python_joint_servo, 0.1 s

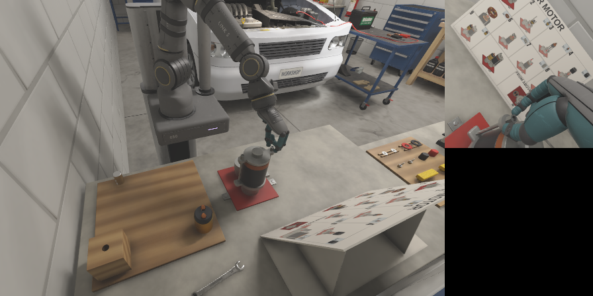R joints -40 6 -12 120 -24 21 36, 450 194 997, -1 0 -100, 98 21 -1, 7, tips 13 26 104, 13 53 106, 5 36 62. Torso joints 562. Base. Camera 799 -112 1379, -68 30 -67, 37 93 4
arm.servo_j([-0.693, 0.097, -0.204, 2.098, -0.418, 0.359, 0.631])
arm.gripper.move(0.007)
arm.move_thumb(0.013, 0.026, 0.104)
arm.move_index(0.013, 0.053, 0.106)
arm.move_middle(0.005, 0.036, 0.062)
torso.move(0.562)
base.move(0.000, 0.000, 0.000)

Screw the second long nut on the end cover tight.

arm.servo_j([-0.409, 0.101, -0.009, 2.089, 0.218, 0.325, -0.295])
arm.move_thumb(0.012, 0.026, 0.105)
